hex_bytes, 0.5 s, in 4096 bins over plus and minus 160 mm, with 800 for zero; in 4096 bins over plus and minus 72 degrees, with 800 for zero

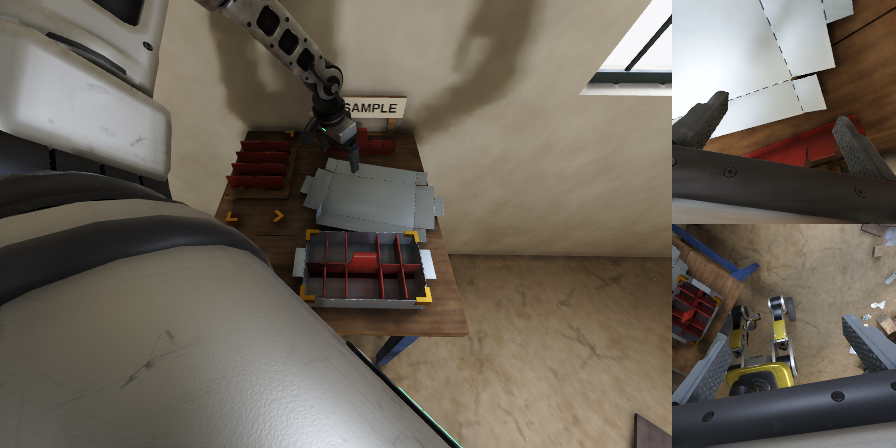R 354 5 7, 0 100 0, 74 0 -67, 110. L 9 415 522, 16 98 14, -66 0 75, 105. Base. Head 42 54. Camera 464, 0 81 59, 100 0 0

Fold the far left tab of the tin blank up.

8008008008008008000008467FA95D8008008000B8800800800800800
